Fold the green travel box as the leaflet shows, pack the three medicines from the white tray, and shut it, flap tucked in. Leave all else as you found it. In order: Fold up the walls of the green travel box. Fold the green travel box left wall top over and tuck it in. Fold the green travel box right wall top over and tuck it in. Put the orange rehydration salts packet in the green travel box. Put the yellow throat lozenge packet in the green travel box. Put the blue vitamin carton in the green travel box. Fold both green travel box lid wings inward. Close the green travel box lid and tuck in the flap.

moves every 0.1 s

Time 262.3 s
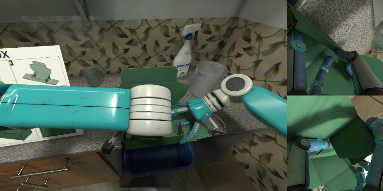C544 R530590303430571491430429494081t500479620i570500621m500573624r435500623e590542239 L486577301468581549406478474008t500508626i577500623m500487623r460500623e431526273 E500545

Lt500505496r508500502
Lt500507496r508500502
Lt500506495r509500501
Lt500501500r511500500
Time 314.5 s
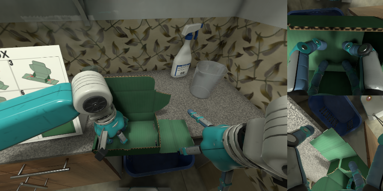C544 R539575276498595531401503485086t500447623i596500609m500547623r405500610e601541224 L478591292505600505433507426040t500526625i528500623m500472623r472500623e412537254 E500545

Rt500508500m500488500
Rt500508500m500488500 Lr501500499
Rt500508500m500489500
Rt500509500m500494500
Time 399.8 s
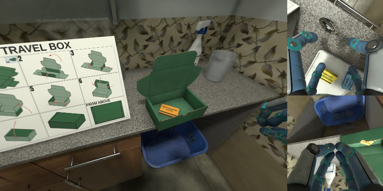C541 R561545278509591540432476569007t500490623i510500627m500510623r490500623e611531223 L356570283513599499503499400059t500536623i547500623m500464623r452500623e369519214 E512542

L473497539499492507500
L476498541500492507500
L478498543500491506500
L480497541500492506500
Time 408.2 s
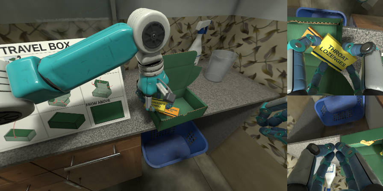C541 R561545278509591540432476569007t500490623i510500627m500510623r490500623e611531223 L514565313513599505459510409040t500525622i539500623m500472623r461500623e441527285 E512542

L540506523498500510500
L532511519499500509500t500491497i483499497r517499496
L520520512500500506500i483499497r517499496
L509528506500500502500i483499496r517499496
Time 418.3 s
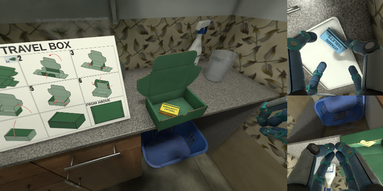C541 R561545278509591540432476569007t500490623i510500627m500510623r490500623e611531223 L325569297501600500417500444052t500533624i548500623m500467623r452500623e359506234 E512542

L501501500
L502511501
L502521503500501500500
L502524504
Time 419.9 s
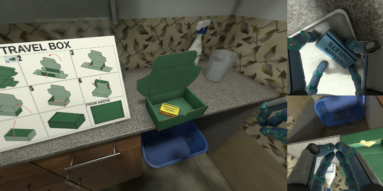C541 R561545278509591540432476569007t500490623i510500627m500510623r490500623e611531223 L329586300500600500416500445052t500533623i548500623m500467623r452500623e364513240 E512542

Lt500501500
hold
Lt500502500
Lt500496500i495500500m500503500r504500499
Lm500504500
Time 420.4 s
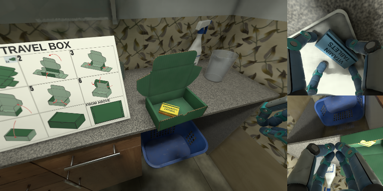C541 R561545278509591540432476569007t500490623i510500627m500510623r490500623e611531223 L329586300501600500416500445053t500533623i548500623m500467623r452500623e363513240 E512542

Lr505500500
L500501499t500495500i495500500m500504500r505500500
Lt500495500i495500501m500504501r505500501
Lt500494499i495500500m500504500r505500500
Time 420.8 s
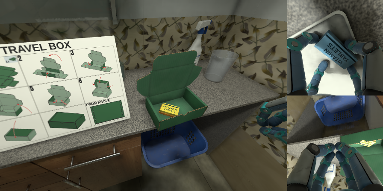C541 R561545278509591540432476569007t500490623i510500627m500510623r490500623e611531223 L328585300500600500416500445046t500531624i545500623m500472623r458500623e363513240 E512542

Lt500494499i495500500m500504500r505500500
Lt500494500m500505500r505500500
Lt500501500i499500500m500505500r501500500
Lt500501500m500505500
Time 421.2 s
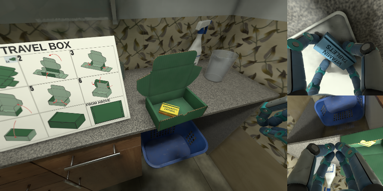C541 R561545278509591540432476569007t500490623i510500627m500510623r490500623e611531224 L329585300500600500416500445037t500527624i544500623m500477623r461500623e363513240 E512542

Lm500505500
Lm500505500
Lm500505500
Lm500505500
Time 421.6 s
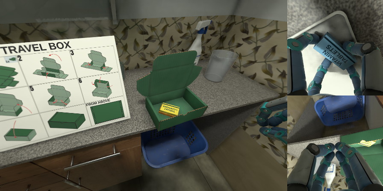C541 R561545278509591540432476569007t500490623i510500627m500510623r490500623e611531223 L329586300500600500416500445033t500527623i544500623m500481623r460500623e363513240 E512542

Lm500505500
Lm500506500
L499500499m500506500
L499492499t500499500i498500500m500503499r502500500
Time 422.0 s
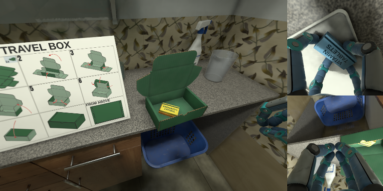C541 R561545278509591540432476569007t500490623i510500627m500510623r490500623e611531223 L329585300501600500416501445031t500528623i544500623m500484624r460500623e363513240 E512542

L498483498t500494498i491500499m500509495r509500498
L499477499t500489496i484500498m500513492r515500497
L501477499t500487495i481500497m500516491r518500496
L501485500
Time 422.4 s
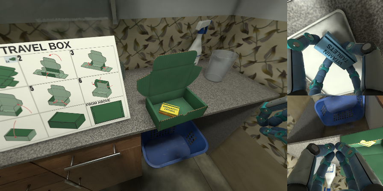C541 R561545278509591540432476569007t500490623i510500627m500510623r490500623e611531223 L329577300500600500416500445027t500527623i542500623m500486623r462500623e361510237 E512542

Lt500489496
Li483500497
hold
hold
Le496493501
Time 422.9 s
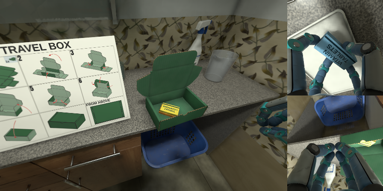C541 R561545278509591540432476569007t500490623i510500627m500510623r490500623e611531223 L329576300500600500416500445027t500527623i542500623m500486623r462500623e361510237 E512542

L499499500e492484501
L499498500e489479501
Le489478502
Le491478503
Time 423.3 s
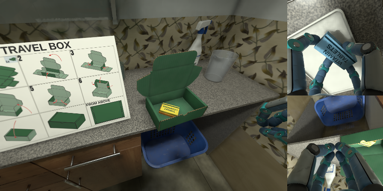C541 R561545278509591540432476569007t500490623i510500627m500510623r490500623e611531223 L329576300500600500416500445027t500527623i542500623m500486623r462500623e357501237 E512542

L506494493500499499500
L516486480500498498500m500514493
L528483473500496497500
L540488473499494495500
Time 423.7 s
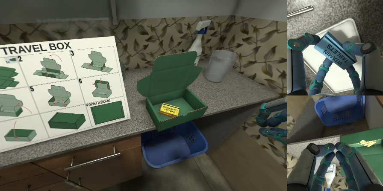C541 R561546278509591540432476569007t500490623i510500627m500510623r490500623e611531223 L335572293502600500418502442027t500527623i542500623m500486623r462500623e354494228 E512542

L546494476499492493500
L546497477499492493500
L545499473499492493500
L543501469499491492500
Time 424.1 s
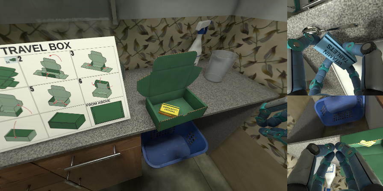C541 R561545278509591540432476569007t500490623i510500627m500510623r490500623e611531223 L356571282512599500427509433027t500527623i542500623m500486623r462500623e355493214 E512542

L540502467499491492500
L540503467499492493500
L542503474499492493500
L544502487498492493500
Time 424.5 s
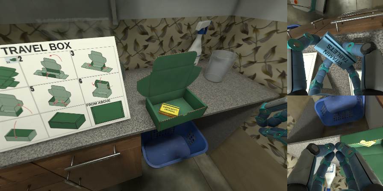C541 R561545278509591540432476569007t500490623i510500627m500510623r490500623e611531223 L374572269522597501438515423027t500527623i542500623m500486623r462500623e359494201 E512542

L547501500498493493500
L548499511499494493500
L549499515499494493500
L550499515499494493500
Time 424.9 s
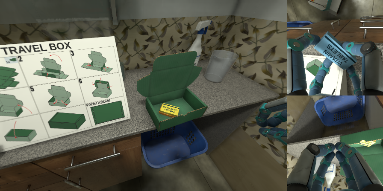C541 R561545278509591540432476569007t500490623i510500627m500510623r490500623e611531223 L393572271531595501446519418027t500527623i542500623m500486623r462500623e361501203 E512542

L550499515499494493500e504522520
L550498516499495493500m500513494
L550498516499496495500
L551497515499496497500
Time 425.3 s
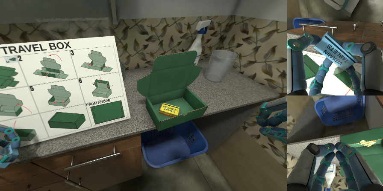C541 R561545278509591540432476569007t500490623i510500627m500510623r490500623e611531223 L415572277540592503456522413027t500526623i542500623m500486623r462500623e364512213 E512542

L550495515500497498500
L550494515500497499500e523533529
L550495515500497500500e527534531
L551495515500497500500e530531534
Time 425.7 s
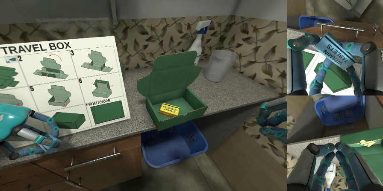C541 R561545278509591540432476569007t500490623i510500627m500510623r490500623e611531223 L441570285541591505461522411027t500526623i542500623m500486623r462500623e374526226 E512542

L550494514e533528535
L550494515500498501500e537525535
L550493515500498502500e540522537
L550491515501499502500
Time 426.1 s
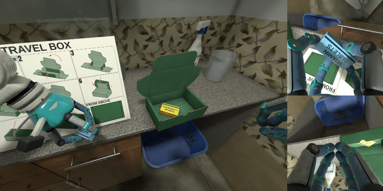C541 R561545278509591540432476569007t500490623i510500627m500510623r490500623e611531223 L463568292540592506463522410027t500526623i542500623m500486623r462500623e390538242 E512542

L550490515501500503500
L550488515501500504500
L549489516501500505500
L549491517501500505500
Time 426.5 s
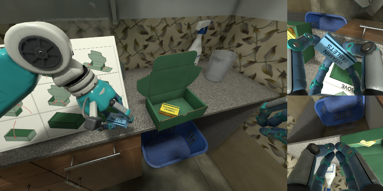C541 R561545278509591540432476569007t500490623i510500627m500510623r490500623e611531223 L485564298534594508462521410027t500526623i542500623m500486623r462500623e410541259 E512542

L548494520500500507500
L547498524499500510500
L546501527499500511500
L545503527498500511500
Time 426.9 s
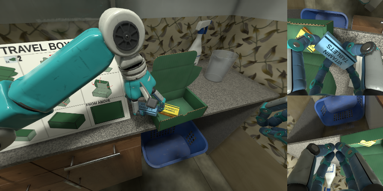C541 R561545278509591540432476569007t500490623i510500627m500510623r490500623e611531223 L506563309520598507460515410027t500526623i542500623m500486623r462500623e434536275 E512542

L545503527498500511500
L543503526498499511500
L538507523498499510500i482501496m500512494
L528515517499500507500
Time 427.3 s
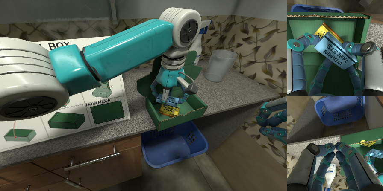C541 R561545278509591540432476569007t500490623i510500627m500510623r490500623e611531223 L525566320503600503458504409027t500526623i542500623m500486623r462500623e459521285 E512542

L516523510500500504500
L506527504
L501526501500500500500e505496500
L499520500e501498501
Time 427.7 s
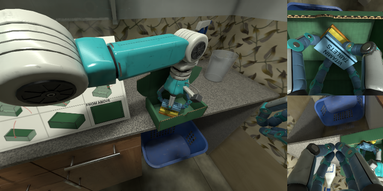C541 R561545278509591540432476569007t500490623i510500627m500510623r490500623e611531223 L529576322499600503458502409027t500526623i542500623m500486623r462500623e467516285 E512542

L499512500
hold
L499500499
hold
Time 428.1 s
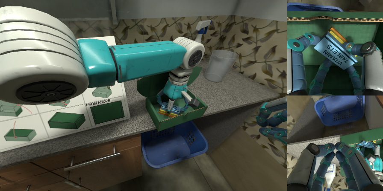C541 R561545278509591540432476569007t500490623i510500627m500510623r490500623e611531223 L529581322499600503458503409027t500526623i542500623m500486623r462500623e467516285 E512542

hold
Lt500505500i507500500m500497500r493500501
Lt500507500
Li507500500
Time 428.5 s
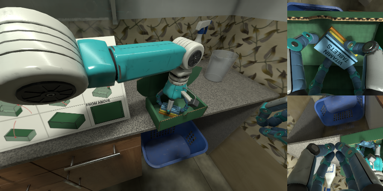C541 R561545278509591540432476569007t500490623i510500627m500510623r490500623e611531223 L529581322499600503458502409033t500531623i546500623m500484623r458500624e467516285 E512542

L500499499t500505500i505500500m500497500r494500500
Lt500499500i501500500m500497500r495500499
Lt500497500i499500500
Li498500500m500497499r498500499
Lt500498500i498500500m500497500
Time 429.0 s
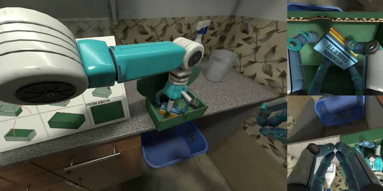C541 R561545278509591540432476569007t500490623i510500627m500510623r490500623e611531223 L529581322499600503458502409036t500531623i548500623m500481622r452500623e467516285 E512542

hold
Lt500501500m500496500
Lt500502500i500500501
Lm500496500
Lt500502500i501500500m500496500
R500497499 L500497500m500495501e499494505
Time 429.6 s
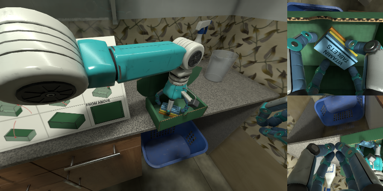C541 R561545278509591540432476569007t500490623i510500627m500510623r490500623e611531223 L529581322499600503458502409043t500532623i548500623m500476623r452500623e467516285 E512542

R500494499e501494501 L500494500m500495500e499490506
R500491500e502490501 L499491500m500495500e500490502
R500489499e502488501 L500489499m500495500e500490500
R500489499e502488501 L500488499m500495500e501489500
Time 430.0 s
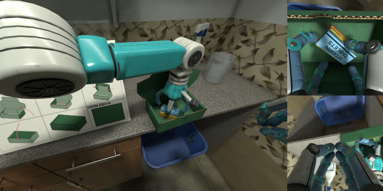C541 R561545277509591540432476569007t500490623i510500627m500510623r490500623e612531224 L529581322499600503458502409049t500533623i548500623m500470623r452500623e467515286 E512542

R500489499e501489501 L500489499e501490500
R499492499e501492501 L500492499e501493500
R499495499e501495501 L500495499e500496500
hold
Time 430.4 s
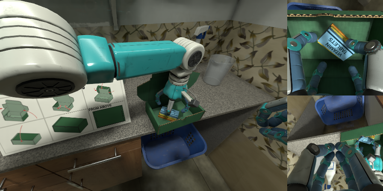C541 R561545277509591540432476569007t500490623i510500627m500510623r490500623e612530224 L529581322499600503458502409052t500533623i548500623m500467623r452500623e467515286 E512542

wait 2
Rt500497501i503500501m500503501r497500501
Rt500482506i519500504m500518505r482500505
Rt500461506i542500503m500541506r460500506
Rt500449501i555500497m500554500r446500500
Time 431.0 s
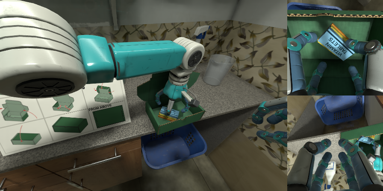C541 R561545277509591540432476569037t500474628i524500631m500525628r475500628e612529224 L529581322499600503458502409052t500533623i548500623m500467623r452500623e467515286 E512542

Rt500455495i549500492m500548495r452500495
Rt500470493i531500492
hold
Rt500495499
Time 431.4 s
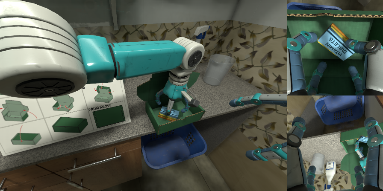C541 R561545277509591540432476569126t500428623i570500624m500570624r430500624e612529224 L529581322499600503458502409052t500533623i548500623m500467623r452500623e467515286 E512542

Rt500499500
hold
R501503500499498499500t500510500i492500500m500492500r508500500 L499491498501500501500t500493500i491500500m500504500r509500500
R503510501497493498500t500512500i489500500m500488500r512500500 L497477496502500501500t500491500i488500500r513500500
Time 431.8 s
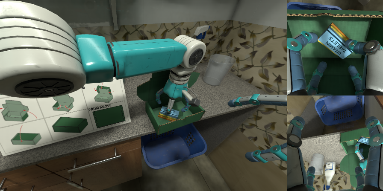C541 R562547278508592539430478568123t500432624i568500624m500568624r432500624e613529224 L529578322499600504458503409048t500530623i545500623m500469623r455500623e466515286 E512542

R504515502495490497500i489500500m500489500r511500500 L491469492503501502500t500496500i488500500m500504500
R504516502495490497500t500508499i491500499m500490499r510500499 L483472487504502502500t500496500i488500500m500504500r512500500
R504516502495489497500t500506499i490500499m500489499r511500499 L474478480504503502500i488500500m500504500r512500500
R504516502494489497500t500506500i490500500m500489500r511500500 L465484473504505503500i488500500m500504500r511500500
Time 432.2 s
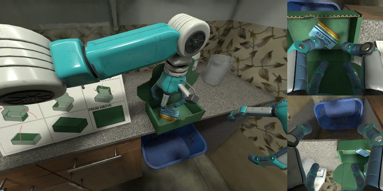C541 R564555279507594532419486557098t500443623i555500623m500554623r446500623e616527222 L520567315497599510454508411038t500525623i531500623m500473623r470500623e455520288 E512542

R504515502495489497500t500506500i489500500m500488500r512500500 L461487471504507503500t500498499i496500499m500504499r503500499
R504516502495489497500t500507500i488500500m500488500r513500500 L460489472504508503500t500487495i484500494m500518493r516500494e459514497
R503512502496492498500t500507500i489500500m500488500r512500500 L460491475504510503500t500499500i497500500m500502500r502500500e457503505
Rt500508500i488500500m500488500r512500500 L462493480503513502500t500492497i485500495m500512495r515500495e456491513
